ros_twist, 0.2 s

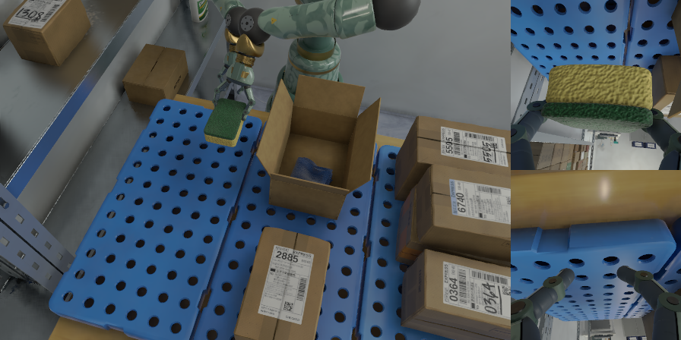R 353 98 92, 36 37 -86, -70 71 1, 30, tips 0 -21 97, 0 20 97. L 450 285 239, 55 34 -76, -58 81 -5, 50, tips 0 32 97, 0 -28 97. Camera 689 795 855, -28 -48 -83, -87 50 0

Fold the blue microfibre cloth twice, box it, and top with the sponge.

right_twist: {linear: {x: -0.005, y: 0.003, z: 0.002}, angular: {x: 0.00, y: 0.00, z: 0.00}}
right_gripper: {position: 0.030}
right_thumb: {thumb_x: 0.000, thumb_y: 0.000, thumb_z: 0.000}
right_index: {index_x: 0.000, index_y: 0.000, index_z: 0.000}
left_twist: {linear: {x: -0.195, y: 0.057, z: 0.112}, angular: {x: -0.21, y: 0.24, z: -0.03}}
left_gripper: {position: 0.035}
left_thumb: {thumb_x: 0.000, thumb_y: 0.000, thumb_z: 0.000}
left_index: {index_x: 0.000, index_y: 0.000, index_z: 0.000}
